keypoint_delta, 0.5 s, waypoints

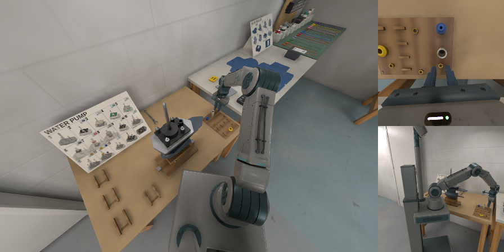R 209 695 644, -7 99 -8, -73 0 68, 23. Base. Head 9 55. Camera 740, 0 82 58, 100 0 0

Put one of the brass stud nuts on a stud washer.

R501531498498500500501500503 B500500500
